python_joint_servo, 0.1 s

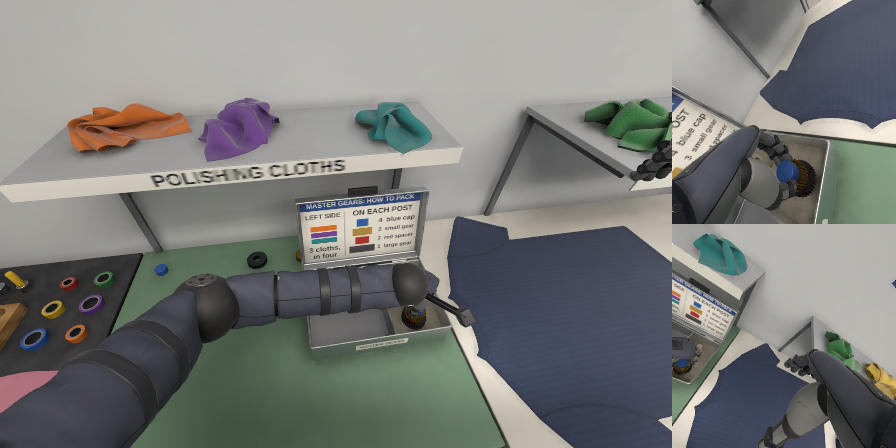R joints 28 89 9 114 89 -90 23, 427 -435 449, 0 0 -100, 100 0 0, 96, tips 15 -12 123, 21 106 124, 4 106 125, -13 107 122, -28 104 102. L joints 61 -3 -90 78 32 -61 54, 498 -190 79, 1 0 -100, -81 59 -1, 23, tips 14 -28 124, 23 -65 125, 5 -67 125, -10 -43 56, -22 -42 50. Torso joints 762. Head 0 43. Camera 132 0 679, 73 0 -68, 0 -100 0
right.servo_j([0.480, 1.557, 0.150, 1.982, 1.552, -1.563, 0.410])
right.gripper.move(0.096)
right.move_thumb(0.015, -0.012, 0.123)
right.move_index(0.021, 0.106, 0.124)
right.move_middle(0.004, 0.106, 0.125)
right.move_ring(-0.013, 0.107, 0.122)
right.move_little(-0.028, 0.104, 0.102)
left.servo_j([1.072, -0.055, -1.564, 1.353, 0.558, -1.068, 0.948])
left.gripper.move(0.023)
left.move_thumb(0.014, -0.028, 0.124)
left.move_index(0.023, -0.065, 0.125)
left.move_middle(0.005, -0.067, 0.125)
left.move_ring(-0.010, -0.043, 0.056)
left.move_little(-0.022, -0.042, 0.050)
torso.move(0.762)
head.move(0.000, 0.750)

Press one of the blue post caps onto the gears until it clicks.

right.servo_j([0.479, 1.559, 0.147, 1.979, 1.553, -1.558, 0.407])
left.servo_j([1.076, -0.058, -1.582, 1.341, 0.566, -1.055, 0.956])
left.gripper.move(0.009)
left.move_thumb(0.017, -0.054, 0.115)
left.move_index(0.022, -0.051, 0.121)
left.move_middle(0.005, -0.053, 0.120)
left.move_ring(-0.011, -0.042, 0.057)
left.move_little(-0.021, -0.041, 0.051)
